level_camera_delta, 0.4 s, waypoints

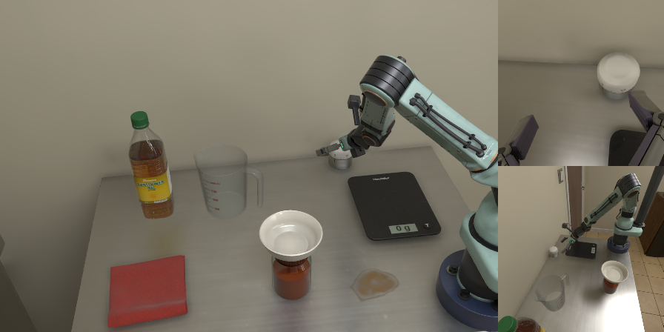R 170 776 1031, -28 67 68, 91 -4 41, 86. Camera 1765, -3 62 78, 100 5 0

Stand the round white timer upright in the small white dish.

R538521547500515504500
